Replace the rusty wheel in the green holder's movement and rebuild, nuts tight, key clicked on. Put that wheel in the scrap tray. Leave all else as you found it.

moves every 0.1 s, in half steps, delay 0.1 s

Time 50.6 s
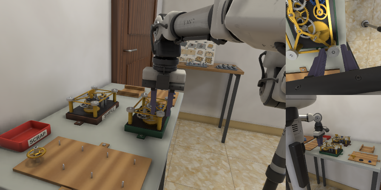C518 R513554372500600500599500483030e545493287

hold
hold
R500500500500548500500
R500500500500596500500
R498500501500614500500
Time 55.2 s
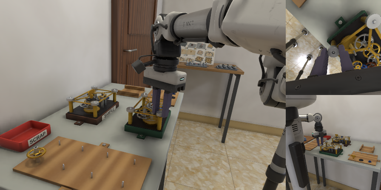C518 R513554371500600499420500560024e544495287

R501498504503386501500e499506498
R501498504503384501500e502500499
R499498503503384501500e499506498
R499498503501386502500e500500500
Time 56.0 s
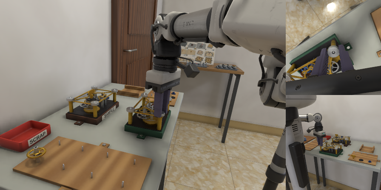C518 R513554371500600499451500413024e544495287

R497498502501384502500e502498499
R497498502501386502500e499504498
R498498501501386502500e502500499
R498498501501384502500e500500500
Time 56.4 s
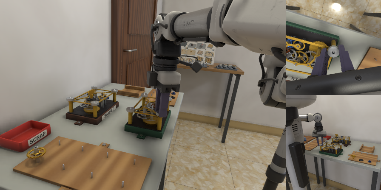C518 R513554371500600500534500406024e544495287

R498498501500384500500e495510496
R498498501500386500500e501494502
R500498500500392500500
R499498498500432500500
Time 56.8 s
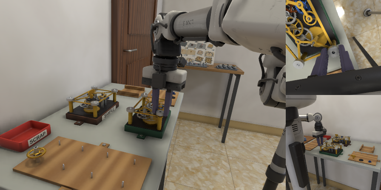C518 R513553372500600500593500463024e544494287

R500498500500476500500
hold
R500500500
hold
R500496500
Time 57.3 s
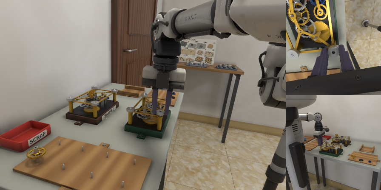C518 R513553372500600500598500483024e546490288

R500492500
R500486500
R499482503500502500500
R498480516500514500500e484502508
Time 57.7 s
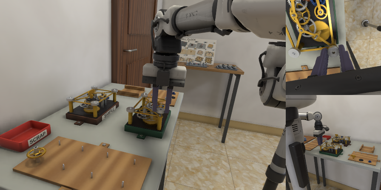C518 R513551372500600500598500482024e547489288

R498482536500530500500e463504520
R495486561500558500500e437508538
R495492578500582500500e416518554
R496498583500596500500e413528561
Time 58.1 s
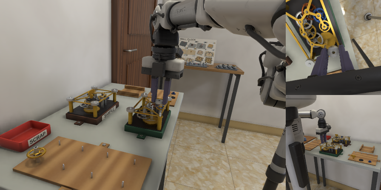C518 R512547381500600500588500452024e539490293

R493500579500600500500e420530564
R494502574501602502500e427534564
R495502571501602502500e434534564
R496504568500602500500e441534566
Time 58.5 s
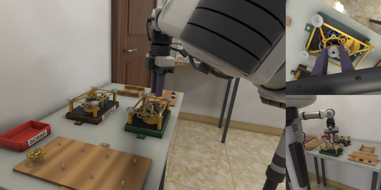C518 R511547398500600500532500405024e521496307

R496506565500604500500e448536569
R497506567500604500500
R496506568500604500500
R496508568500604500500
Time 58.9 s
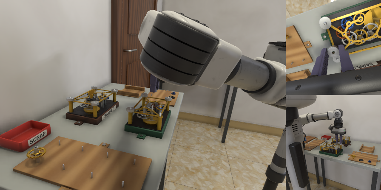C518 R510548412500600500456500410024e510504322

R495510571501604502500e476500567
R494510577501604502500e479494572
R496512583500602500500
R494520584500592500500
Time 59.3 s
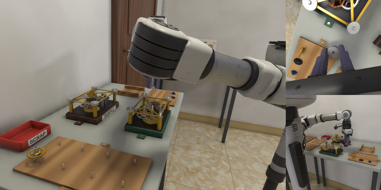C518 R509550428500600500406500466024e503505337

R493524579501576502500
R497522560501546502500
R498520536
R498512516
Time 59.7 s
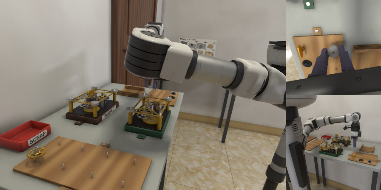C518 R508555443500600500401500511024e500510354

hold
R500500500500500500500
hold
hold
R500510500
